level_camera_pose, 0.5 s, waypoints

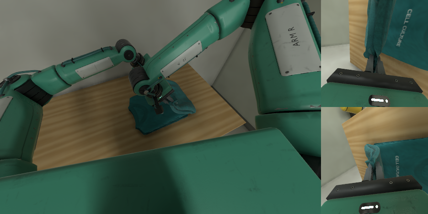R 45 422 306, 52 83 22, -75 56 -34, 9. L -36 421 484, 52 82 22, -75 57 -33, 8. Base. Head -10 57. Camera 632, 0 84 54, 100 0 0
R511606327552583522425556466009 L491605371552582522425557467008 B500500500 E500500

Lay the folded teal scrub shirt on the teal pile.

R495626319558577526430564468006 L475626364559577525430564469005 E501500
